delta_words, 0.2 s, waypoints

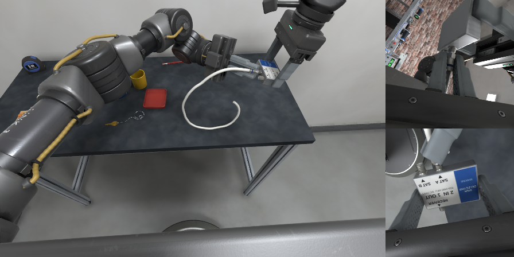R 201 299 381, -21 98 -2, -5 1 100, 74. L 147 292 374, 78 -7 -62, 20 -91 36, 10. Camera 1343, 0 82 57, 100 0 0

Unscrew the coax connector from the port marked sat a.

R left 1 up 1 tipaway 0 close 10 L right 1 near 1 tipaway 1 open 8
